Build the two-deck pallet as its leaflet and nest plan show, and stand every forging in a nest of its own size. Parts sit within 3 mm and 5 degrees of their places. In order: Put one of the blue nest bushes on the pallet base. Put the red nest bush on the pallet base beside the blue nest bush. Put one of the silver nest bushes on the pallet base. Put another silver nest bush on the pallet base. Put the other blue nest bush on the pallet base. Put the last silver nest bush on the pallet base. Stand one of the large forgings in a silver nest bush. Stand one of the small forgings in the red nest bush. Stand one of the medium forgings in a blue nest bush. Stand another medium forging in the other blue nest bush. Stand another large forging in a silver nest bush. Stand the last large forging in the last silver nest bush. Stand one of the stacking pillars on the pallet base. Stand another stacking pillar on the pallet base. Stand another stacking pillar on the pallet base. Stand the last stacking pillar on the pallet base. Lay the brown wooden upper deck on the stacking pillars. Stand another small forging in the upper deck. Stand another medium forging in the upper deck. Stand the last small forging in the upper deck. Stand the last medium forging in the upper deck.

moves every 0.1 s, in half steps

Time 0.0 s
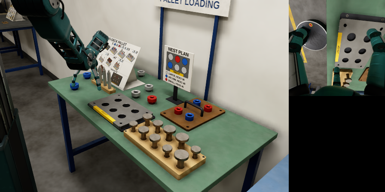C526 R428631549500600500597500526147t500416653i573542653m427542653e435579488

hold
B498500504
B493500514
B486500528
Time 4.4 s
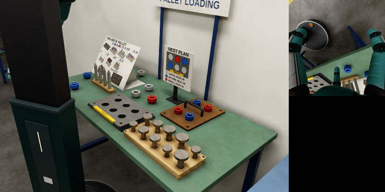C526 R321631585500600500534501594147t500416653i573542653m427542653e374578555

hold
hold
hold
hold
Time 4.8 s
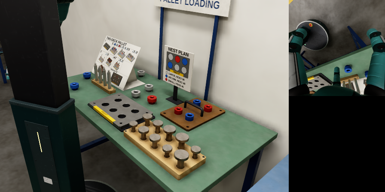C526 R320631584500600500534500594147t500416653i573542653m427542653e374578555

hold
hold
hold
R507500501500504500500t500504500i496498500m504498500
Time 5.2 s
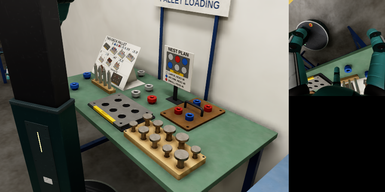C526 R320631584500600500534500594147t500416653i573542653m427542653e374578555

R518504507500510500500t500510500i492495500m508495500
R532512512500516500500t500511500i490494500m510494500
R544520515500522500500t500509500i491495500m509495500
R562524525500530500500t500507500i491495500m509495500
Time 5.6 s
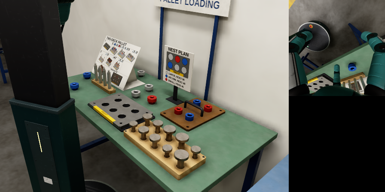C526 R328634587500600500546500589124t500429653i561535653m439535653e379582554

R578524533500534500500t500506500i491495500m509495500
R590520539500534500500t500505500i491495500m509495500
R596516543500532500500t500506500i491495500m509495500
R598514544500530500500t500507500i490495500m510495500
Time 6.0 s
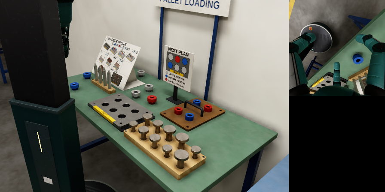C526 R347638596499600500567501574101t500437653i549529653m451529653e392588553

R597514542502530499500t500508500i490494500m510494500
R596512543502530499500t500508500i490494500m510494500
R596512543501532497500t500508500i491495500m509495500
R596514543499532498500t500508500i495497500m505497500
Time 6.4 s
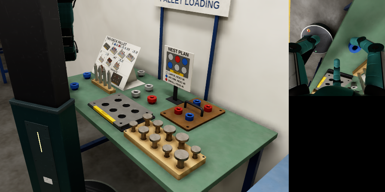C526 R368641605500600500582500557077t500447653i538522653m462522653e402591553

R592516544500532500500t500509500i497498500
R578526542502532499500t500500499i498499499m502499499
R559538539501534497500t500506499i490494498m510494498
R541546532499530498500t500503500i500500499m501500500
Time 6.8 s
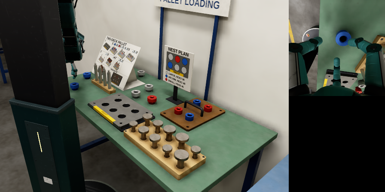C526 R383648614500600500594500535063t500454652i532518652m468518652e409591555

R527548527502526499500t500505500i502501500
R516544517502516499500t500503500
R508536508502508499500i502501501
R501520502
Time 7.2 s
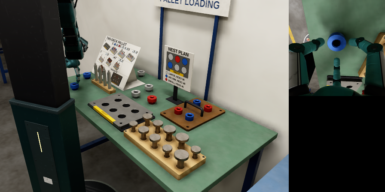C526 R386656617500600500597500525066t500458652i536521652m465520653e411590556

hold
R499500498
hold
R500502500
R500510500498500501500
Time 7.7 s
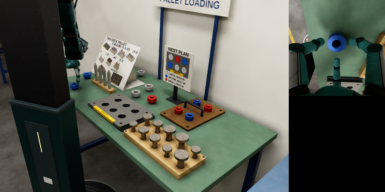C526 R386657617500600501597500525066t500458652i536521653m464521653e411590556

R499522503
R499528503
R498528501
R500522500
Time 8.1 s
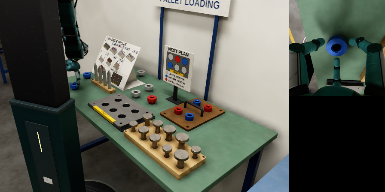C526 R386662617500600500597500525066t500458652i536521653m464521653e411589558

R500516500
R500508500
hold
hold
Rt500505500i495497500m505497500
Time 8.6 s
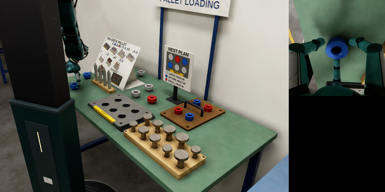C526 R386664617500600500597500525066t500458652i536521653m464521653e411589559

Rt500511500i490494500m510494500
Rt500508500i494496500m506497500
Rt500506499i491495498m509495498
Rt500513495i482490492m518490492
Rt500521491i472484485m528484485
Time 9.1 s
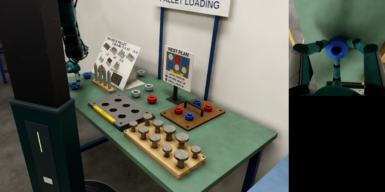C526 R386664617500600500597500525048t500467652i528516652m472516652e411589559

R500494500t500522491i471483485m528484485
R500482500501500502500
R508474494501504502500
R521468484502510499500
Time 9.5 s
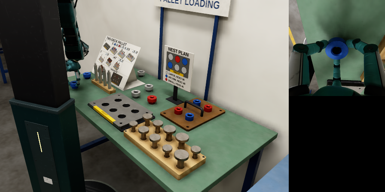C526 R387661616499600500597501523047t500468651i528516652m472516652e411590557

R539470470500518500500
R555478456500526500500
R569486448500532500500
R575490443500534500500
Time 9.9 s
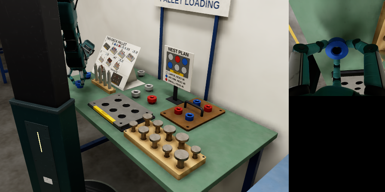C526 R400656607499600501600501503047t500468651i528516652m472516652e416596543

R577492442500536500500
R576494440499536498500
R578496439499536498500
R578496439499536498500
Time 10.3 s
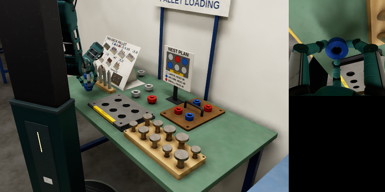C526 R417655594499600501597501476047t500468651i528516652m472516652e418600527

R578496439499536498500
R578494439499536498500
R579494441499536498500
R579494441499536498500
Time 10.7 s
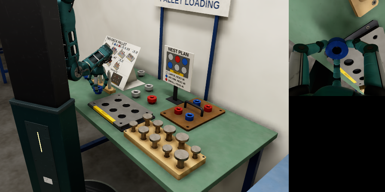C526 R434654581500600501587501451047t500468651i528516652m472516652e416601516

R577496442499536498500
R577496442497536499500
R579496441497536499500
R581494440499536498500
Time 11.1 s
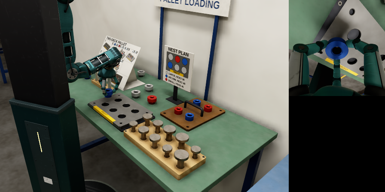C526 R450653568499600501571501429047t500468651i528516652m472516652e413601512

R579494441499536498500
R579496441499536498500
R581496440499536498500
R581494440497536499500
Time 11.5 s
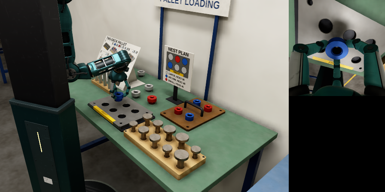C526 R467652556500600502549502413047t500468651i528516652m472516652e414601514

R581496440497536499500
R581498442497536499500
R576504444499534498500
R566512451499530498500
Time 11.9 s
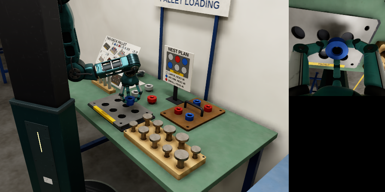C526 R483652543500600502525501403047t500468651i528516652m472516652e422601516

R549518463497522499500
R531524477497514499500
R516520491
R505510498499502498500
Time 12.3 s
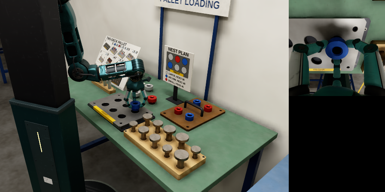C526 R489656539500600500517500401047t500468651i528516652m472516652e426601515

hold
hold
hold
R498504501
R496510502
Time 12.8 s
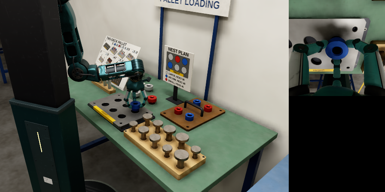C526 R489657539501600500516500401047t500468651i528516652m472516652e426601515

R496514502
R498516501
R497520499
R499522498
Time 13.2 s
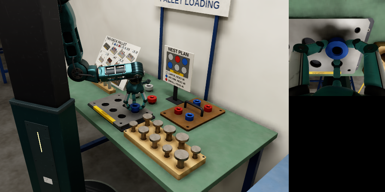C526 R488661539501600500516500401047t500468651i528516652m472516652e425601515

R500518500
R500512500
hold
hold
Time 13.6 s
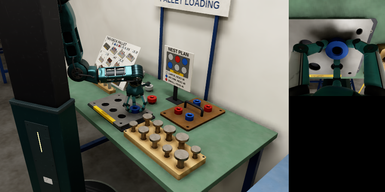C526 R488663539501600500516500401048t500468651i528516652m472516652e425601515

Rt500516494i478488490m521488490
R500500500t500506499i492496498m508496498
R500498500t500499500i501500500m499500500
R500496500t500499500
R500488500t500499500i501501500m499501500
R502478504501500502500t500498500i501501500m499501500
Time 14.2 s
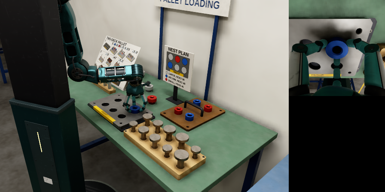C526 R488662539501600500517500401052t500465652i530517652m470517652e425601515

R513468518t500494500i505503500m495503500
R528466538i506503500m493504500
R546476563
R557490584t500498500i502501500m498501500
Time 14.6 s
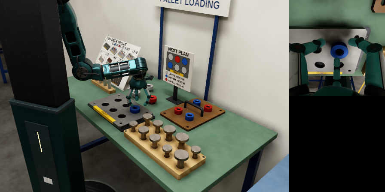C526 R494656547500600500516500401065t500460652i535520652m464521652e432600517

R563496592
R563496592
R556496582
R545498567
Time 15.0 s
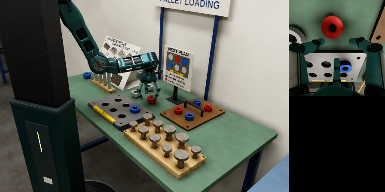C526 R507655566499600500516500401066t500459652i536521652m464521652e448594526

R532506547
R520510530
R508508514
R503502503
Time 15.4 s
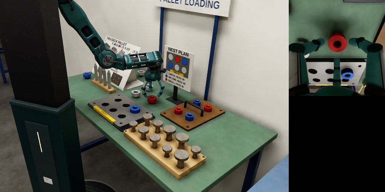C526 R511657574499600500516500401066t500459652i536521652m464521652e454590531

hold
R500500500
R500502500
R500512500
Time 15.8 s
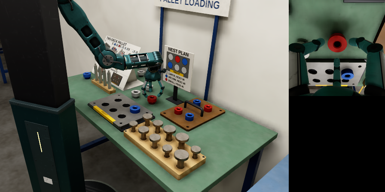C526 R511657574500600501516501401066t500459652i536521652m464521652e454590531

R502522499
R502526499499500498500
R500528500
R498524501
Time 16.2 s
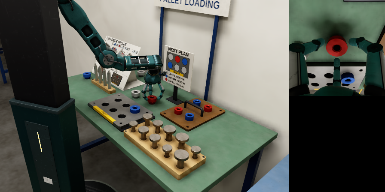C526 R512663574500600500516500401066t500459652i536521652m464521652e455590531

R501514502500500500500
R500506500
R500502500
hold
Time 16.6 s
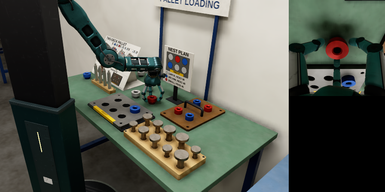C526 R512665574500600500516500401066t500459652i536521652m464521652e456590531

hold
Rt500505500i495497500m504497500
Rt500510500i490495500m509495500
Rt500508500i494496500m507496500
Rt500505499i492495498m508495498
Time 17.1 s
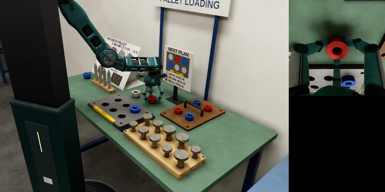C526 R512665574500600500516500401050t500466652i529517652m471517652e456589531

Rt500512496i483490493m516491494
Rt500521492i473484486m526485487
R500494500t500522491i472484485m527484486
R500484500i473484486
R497474497m526485487
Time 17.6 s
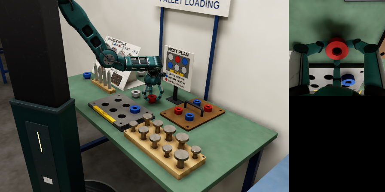C526 R512663574500600500516500401047t500468651i528516651m472516651e455590531

R486464493
R469464483
R447476473501498502500
R429488464501496502500
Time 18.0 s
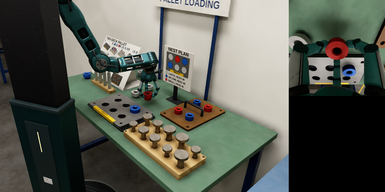C526 R503657569500600501518501402047t500468651i528516651m472516651e447594528

R419492461500496500500
R417494460498496501500
R416494459
R423494460498498501500
